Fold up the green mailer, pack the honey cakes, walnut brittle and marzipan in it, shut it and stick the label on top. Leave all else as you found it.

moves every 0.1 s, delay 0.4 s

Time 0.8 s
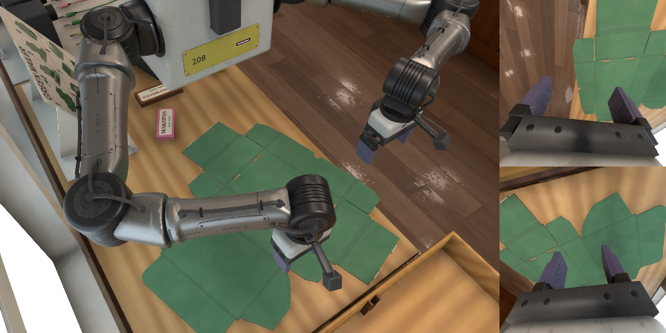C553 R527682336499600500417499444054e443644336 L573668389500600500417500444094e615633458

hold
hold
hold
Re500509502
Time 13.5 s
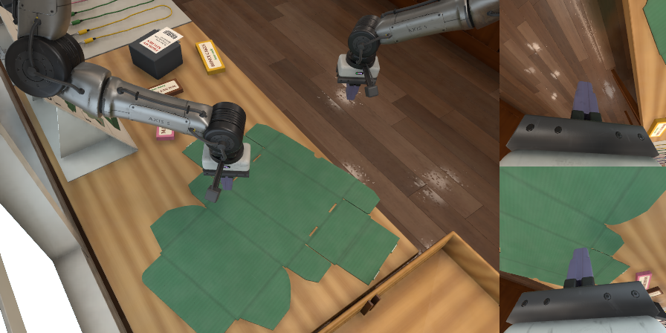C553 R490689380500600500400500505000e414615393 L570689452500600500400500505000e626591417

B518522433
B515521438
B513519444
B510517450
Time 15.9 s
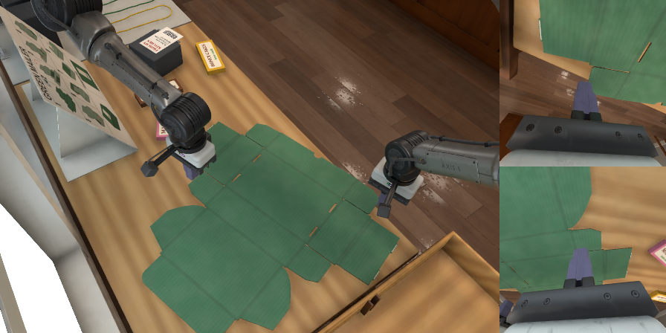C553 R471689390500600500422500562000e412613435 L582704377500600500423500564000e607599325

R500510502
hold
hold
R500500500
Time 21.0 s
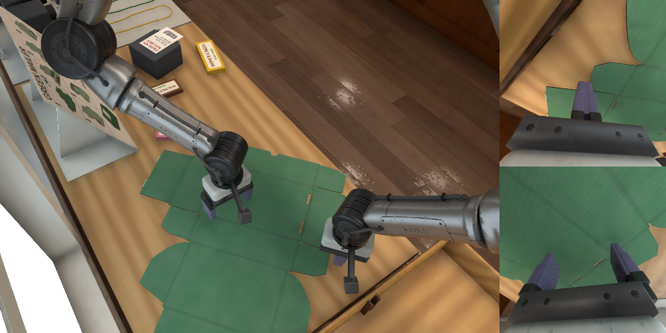C553 R490705376499600500416500445084e427613401 L550704343500600501404500529000e595597312

R501523503 L500523502500501500500
R500513501 L499515501
R500507498499500500500 L496507500
R500505500e502501498 L493502502
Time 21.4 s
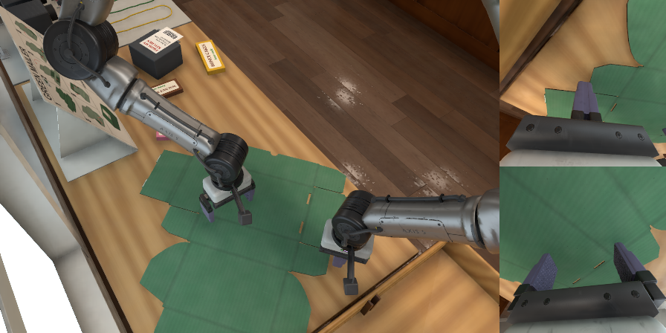C553 R490707376499600500417500445094e429614401 L550707342500600500404500529000e594598313

R500507500e503501497 L495500502
R500509500
hold
hold
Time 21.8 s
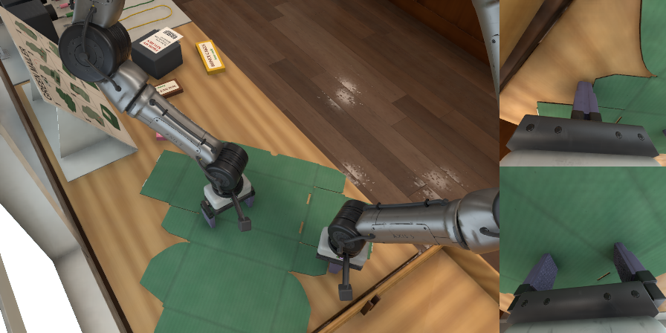C553 R490714376500600500416500446094e433616403 L549714343499600500405499530000e590602316

L497498500
L496496500
L496492501e500497495
L494487501e501494493
L491481502e503493493
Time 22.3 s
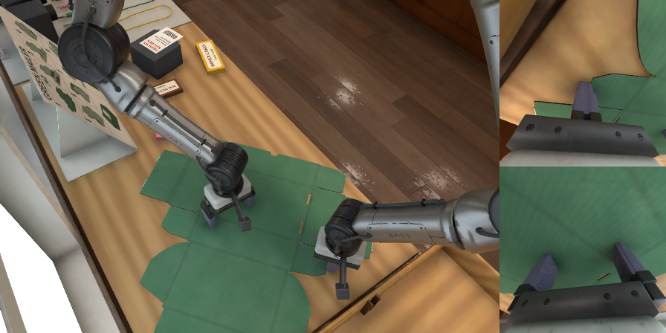C553 R490714376500600500416500446094e433615402 L549714343500600500405500530000e590603316

L487477503e504493493
L482477505e501495494
L478478506e497497495
L473482508501500505500e495500496
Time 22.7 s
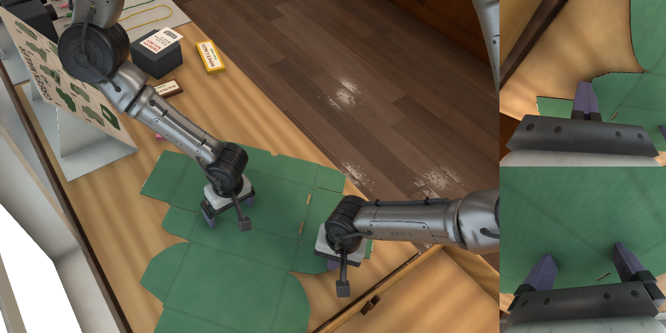C553 R490714376500600500416500446094e433615402 L548710343501600500405501530000e590601314

L469487509502500507500
L466493510503500508500
L464500510503500509500
L467507510502500508500
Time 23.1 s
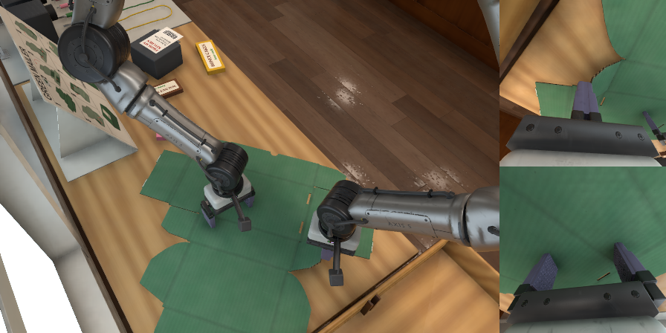C553 R490714376500600500416500446094e433615402 L543700345500600500405501530000e592598311

L471508509502500508500
L474514508502500508500e483512508
L477520507502500508500
L482524505502500507500
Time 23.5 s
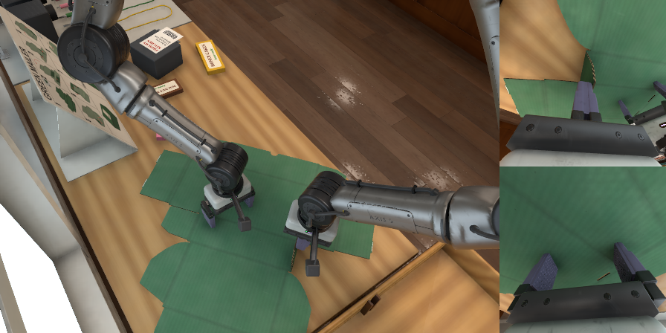C553 R490714376500600500416500446094e433616402 L529698349489599503405488530000e588601311

L488522504502500506500
L498499501501500501500
L507473499499500496500
L514462498498500493500e514484483
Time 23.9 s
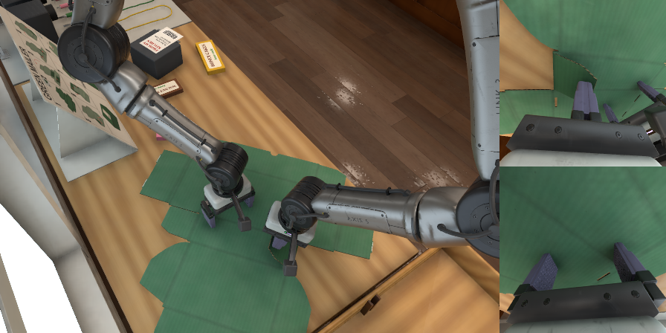C553 R490714376500600500416500446094e433616402 L517705353477597506407477529000e581606316

L521464500497500492500e514484485
L535472503496500489500e519486491
L549481507496499487500e523487498
L556493509497500489500e526489503
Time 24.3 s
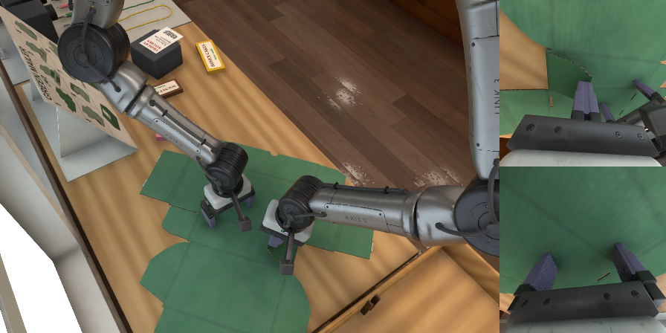C553 R490714376500600500416500446094e433616402 L517702353478597507407477529000e581607316

L557502509498500492500e527490506
L556511509499500495500e527492508
L554516509e525492511
L553518508e523493512
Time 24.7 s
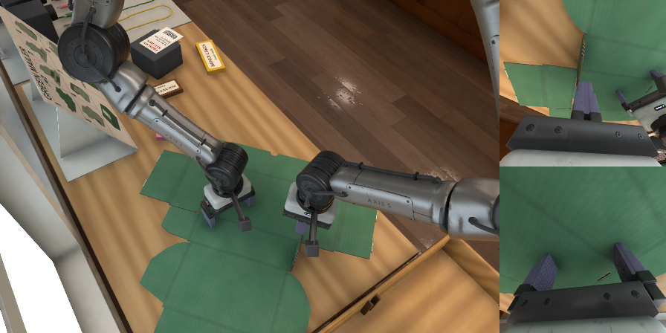C553 R490714376500600500416500446094e433616402 L533691355493600501405493530000e589601312

L552518508e521494512
L552520508e519496513
L549522508e515499515
L533526505e504506514
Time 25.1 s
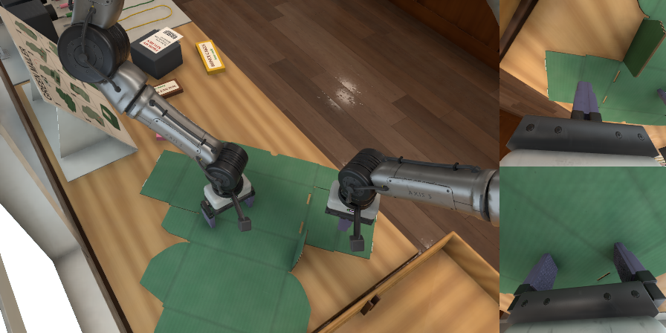C553 R490714376500600500416500446094e433616402 L553695359499600500405499530000e600597316

L515528502e494513513
L504522500e492513510
L502514500e493509506
L497507501
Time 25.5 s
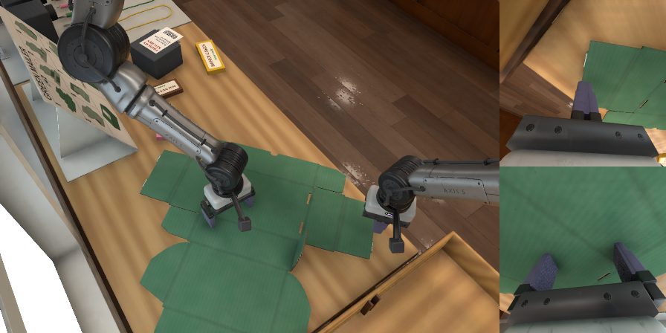C553 R490714376500600500416500446094e433616402 L577706362499600500405499530000e609595321

L493502502
L494501501
hold
hold
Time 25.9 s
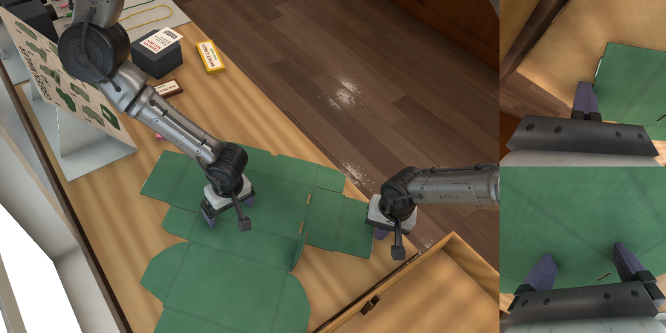C553 R490714376500600500416500446094e433615402 L579714363499600500405499530000e606600326

L496499501
L496496501
L496491501
L494487501500500501500
L491482502
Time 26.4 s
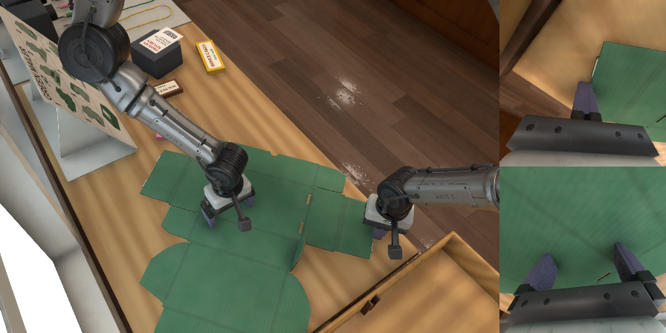C553 R490714376500600500416500446094e433615402 L578714363500600500405500530000e605601326

L487477503
L482476505e502494491
L477477507e498497492
L473481508
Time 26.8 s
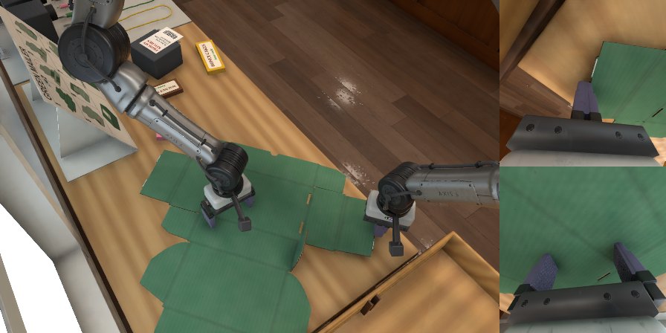C553 R490714376500600500416500446094e433615402 L578710363500600499405501530000e607599325

L471486509
L469491509
L472493510500499501500
L477487520500494500500e491511507
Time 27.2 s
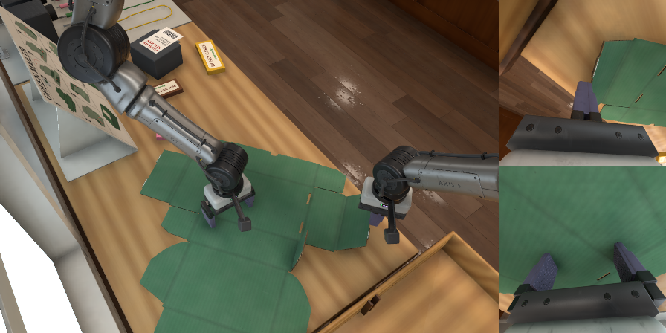C553 R490714376500600500416500446094e432616402 L572700365501600499405501530000e608596322

L485481533500488500500e497512515
L501486546500478500500e508512530
L516496554500468500500e516511543
L516504555501463500500e515511549
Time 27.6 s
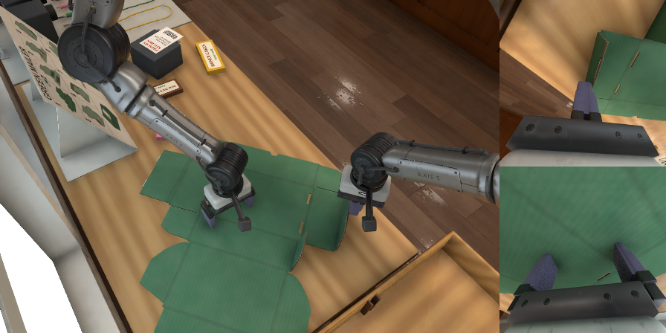C553 R490714376500600500416500446094e433616402 L560695370500600499404500529000e605598322

L507510551500462501500e513510556
L494515546500461501500e512508569
L486518543500461500500e510505581
L480520537500461500500e503501586
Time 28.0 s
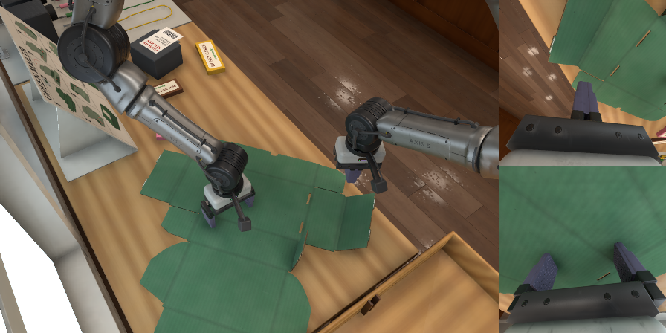C553 R490714376500600500416500446094e433616402 L561691390500600500400500491000e607603334

L478521533500462500500e493497588
L473523522500462500500e481495583
L470525511500464500500e470495577
L480522503500476500500e471496554
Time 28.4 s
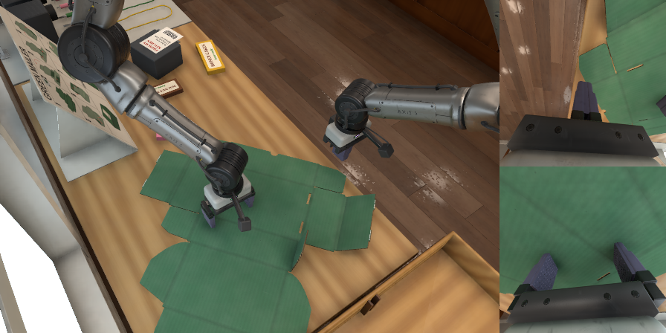C553 R490714376500600500416500446094e433615402 L557698410500600500422500437000e612607363

L493517500499490500500e480498529
L500514497e487501513
L499512498e490502507
L497507495e492502504
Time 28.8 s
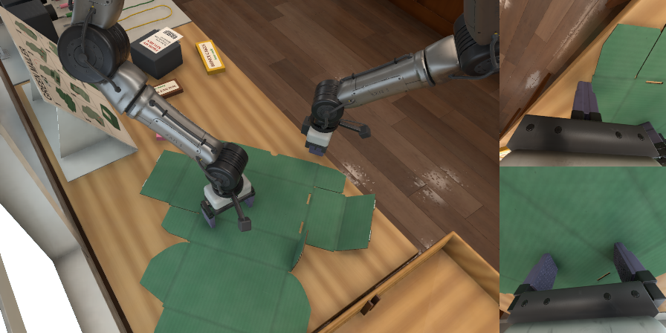C553 R490714376500600500416500446094e433616402 L545709418500600501466500406000e604606399

L495502492e495501503
Le497501501
hold
hold
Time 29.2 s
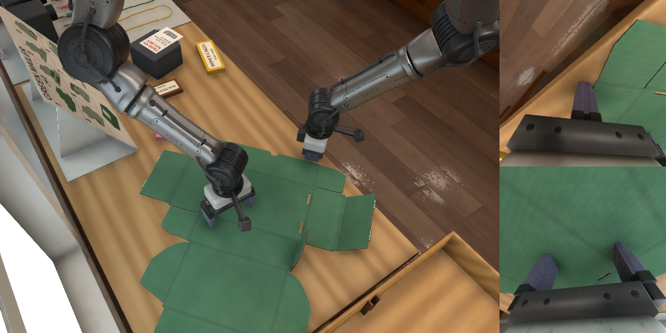C553 R490714376500600500416500446094e433616402 L545714418500600500470500405000e597606408

L497499496e498499503
L497497496e499497506
L496492495e501495508
L496487494e504492509
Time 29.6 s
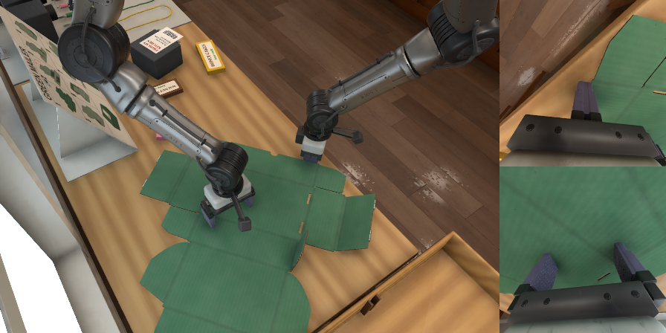C553 R490714376500600500416500446094e433616402 L544714417500600500470500405000e596606409

L495481491e506489512
L494477488e506487513
L492476483e508490508
R500509501 L490477478
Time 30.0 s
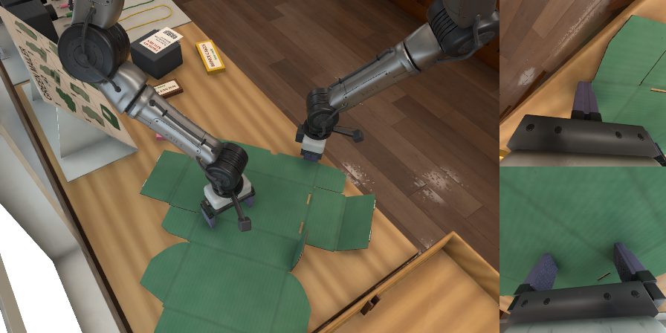C553 R490714376500600500416500446094e433616401 L544712417500600500470500405000e596605411

L489480472
L487485468
L486492464
L485498461e498514480
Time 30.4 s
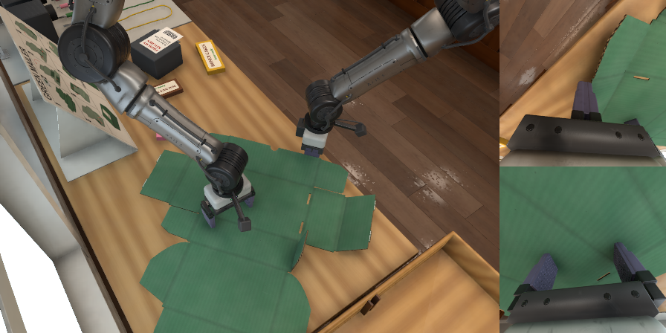C553 R490714376500600500416500446094e433615401 L543703413501600501470501405000e600600416

L485507461
L490510466
L492513472
L494516476
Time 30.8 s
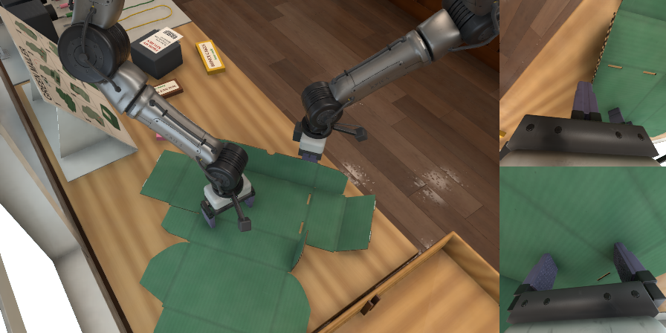C553 R490714376500600500416500446094e433615401 L539696401501600500470500405000e602599414

L495518481
L497515486
L502498497e504500496
L507481507
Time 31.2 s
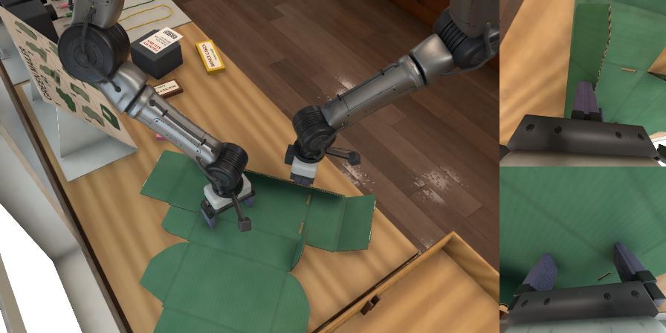C553 R490714376500600500416500446094e433616402 L534701388500600500470500405000e599606405

L513469513498500501500
L518468516496500502526
L533482516490499503500e528468519
L546496515484499504500e528463521
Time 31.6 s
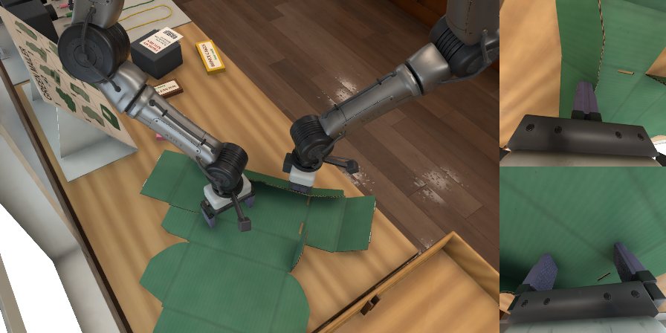C553 R490714376500600500416500446094e433615402 L534702387500600500470500405000e597609402

L553504512481500506500e517460533
L549506510481501506500e497460548
L532503509488501503500e489473538
L513500506
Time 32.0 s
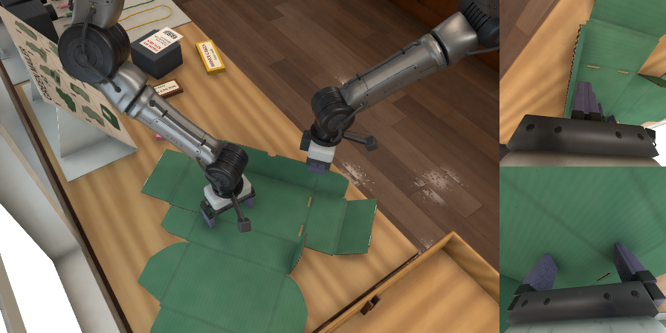C553 R490714376500600500415500447094e433616402 L544692393497599489471489405002e608598410

hold
hold
hold
hold
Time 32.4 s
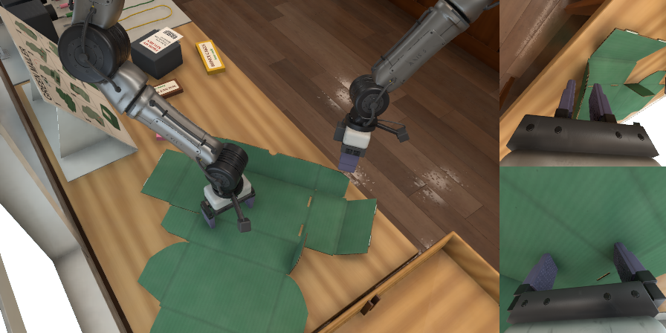C553 R490714376500600500415500447094e433616402 L560694397490595470472468410026e610583425

hold
L501500501
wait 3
L500520489498501501500e483513504
L499535479497505501486e470524503
L494523475498519495500e491523485
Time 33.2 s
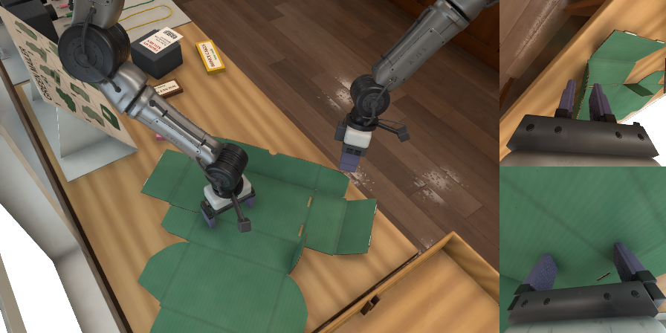C553 R490714376500600500415500447094e433616402 L561694397490594469472467410026e609583426

L492501478500532488500
L489493480499538486500
L485493484497539486500
L482494488496539487500e514515460
